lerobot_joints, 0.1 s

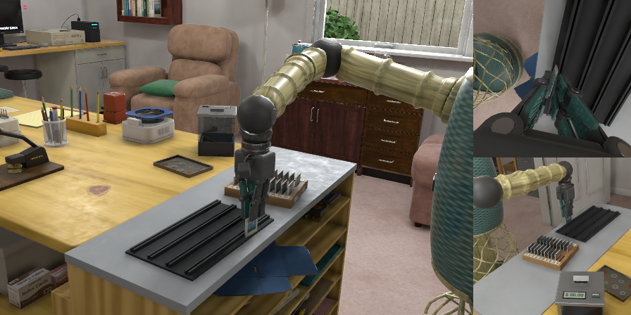R joints 102 11 81 108 100 80 14, 567 185 67, -1 -1 -100, 99 -16 -1, 10. Torso joints 483. Camera 123 1116 550, 44 -84 -32, -88 -48 3
{"j1.pos": 102.2, "j2.pos": 11.4, "j3.pos": 81.1, "j4.pos": 108.4, "j5.pos": 99.9, "j6.pos": 80.5, "j7.pos": 14.5, "grip.pos": 9, "t1.pos": 483.1}

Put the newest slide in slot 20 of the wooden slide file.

{"j1.pos": 101.7, "j2.pos": 11.2, "j3.pos": 80.5, "j4.pos": 108.4, "j5.pos": 99.2, "j6.pos": 80.0, "j7.pos": 14.6, "grip.pos": 9, "t1.pos": 483.2}
